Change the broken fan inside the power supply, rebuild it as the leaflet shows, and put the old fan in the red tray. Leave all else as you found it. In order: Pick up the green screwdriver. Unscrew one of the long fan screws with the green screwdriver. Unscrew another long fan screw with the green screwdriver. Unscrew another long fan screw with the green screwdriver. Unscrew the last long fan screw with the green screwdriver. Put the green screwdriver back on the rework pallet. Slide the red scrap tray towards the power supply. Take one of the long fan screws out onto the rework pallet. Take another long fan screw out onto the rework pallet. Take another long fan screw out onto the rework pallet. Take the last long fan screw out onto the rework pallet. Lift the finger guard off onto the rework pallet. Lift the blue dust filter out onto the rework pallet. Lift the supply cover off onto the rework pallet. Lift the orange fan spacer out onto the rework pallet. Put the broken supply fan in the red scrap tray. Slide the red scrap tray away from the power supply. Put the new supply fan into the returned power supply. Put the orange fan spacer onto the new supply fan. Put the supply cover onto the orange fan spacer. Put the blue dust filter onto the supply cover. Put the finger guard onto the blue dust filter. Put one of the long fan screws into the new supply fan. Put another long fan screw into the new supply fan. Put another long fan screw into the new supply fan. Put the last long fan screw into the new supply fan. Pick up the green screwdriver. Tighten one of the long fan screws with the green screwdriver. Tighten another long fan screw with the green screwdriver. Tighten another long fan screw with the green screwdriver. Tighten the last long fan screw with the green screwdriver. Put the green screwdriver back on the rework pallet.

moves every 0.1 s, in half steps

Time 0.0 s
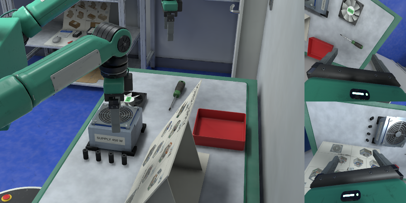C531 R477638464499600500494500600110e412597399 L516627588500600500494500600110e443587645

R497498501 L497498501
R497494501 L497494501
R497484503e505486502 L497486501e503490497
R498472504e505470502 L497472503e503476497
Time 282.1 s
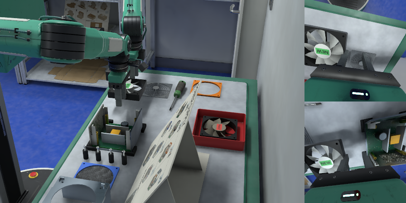C531 R473674548500600499479499402043e447585468 L483673593501600501522499598044e474600684

R495426478 L494428464
R494448455e469468457 L491448443
R490466439 L487466426e531486435
R489482423 L488480411e535492417
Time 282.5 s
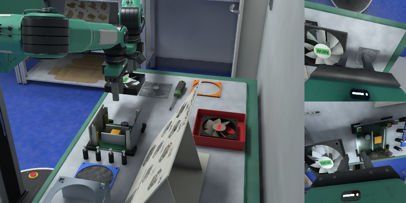C531 R471665537500600499479499402043e440577458 L482664582500600501522499598044e479595675

R488492411 L486492399e535500404
R487498408 L485496397e530508399
R487496408 L483496396e525508401
R488496409 L483498398e519504399
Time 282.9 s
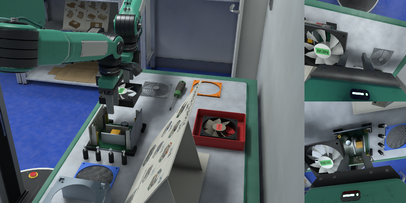C531 R469665516500600500479500402043e427577443 L479664560500600501522499598044e485596655

R488498409500500500500 L484498399
R487500413 L485498401
R487502422 L486502410
R491518452e466510474 L489518442
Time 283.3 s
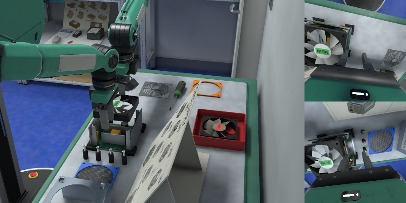C531 R466666497500600500478500402043e411579431 L477665541500600501522499598044e487597635

R498530486 L494530475
R500520504 L498522495
R500506509
L497498497
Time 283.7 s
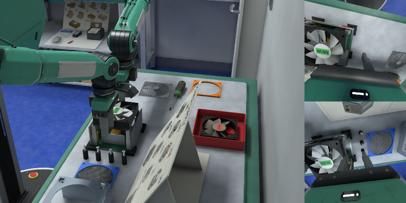C531 R466670496500600499478499402043e411581430 L477669540500600501522499598044e487600632

hold
L495496496
hold
hold
hold
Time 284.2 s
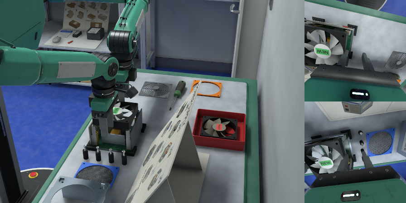C531 R466670495500600499478499402043e411581430 L476669540500600501522499598044e487600632

R500496511 L496496498
R499496513 L497496501
R500500511 L497500501
R500504509 L496504498
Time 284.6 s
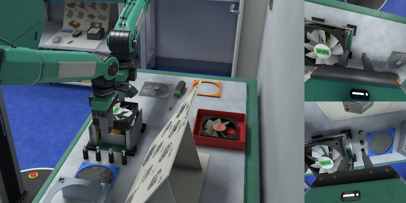C531 R466670496500600499478499402043e411581430 L477669540500600501522499598044e487600632

R499506508 L497506497
R499504508 L497504497
R499502508 L496502498
R499500508 L496502498
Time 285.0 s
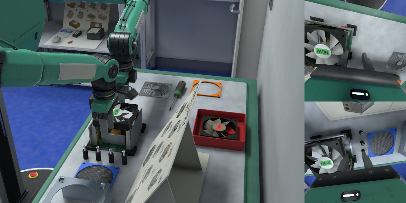C531 R466672496500600499478499402043e411582430 L476671540500600501522499598044e487601632

R499500508
R500502509 L497502497
R500504509 L497506497
R499506508 L496508498
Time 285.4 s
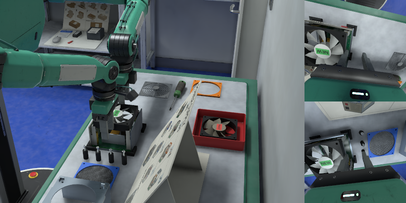C531 R466673496500600499478499402043e412582430 L476672540500600501522499598044e486602632

R499508508 L497508497
R500508509 L497508497
R500506509 L496506498
R500506509 L496506498
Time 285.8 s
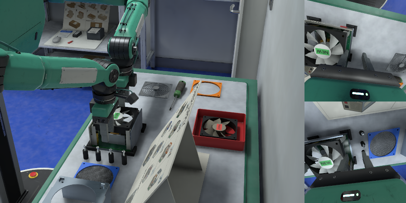C531 R466676496500600499478499402043e412583430 L476675541500600501522499598044e486603632

R500508509 L497508497
R500508509 L497508497
R500506509 L497506497e500500496
R500506509 L496506498
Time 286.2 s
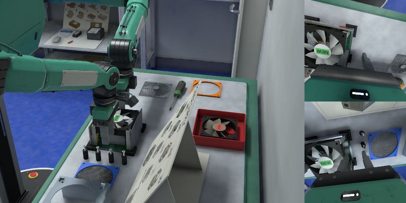C531 R466678496500600499478499402043e413585431 L476677540500600501522499598044e486604631

R499504508 L496504498
L497502497
R500500509
hold
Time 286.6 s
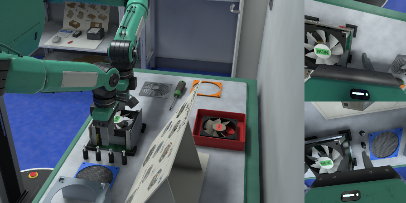C531 R466679496500600499478499402043e413585431 L476678541500600501522499598044e486604631

R499498502500500500500 L499498502500500500500
hold
hold
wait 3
R498498504500500500482 L497498501498500499481
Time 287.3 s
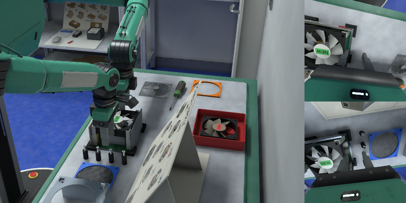C531 R466679496500600499478499402044e413585430 L477678541500600501522499598045e486604631

hold
hold
L499498502
hold
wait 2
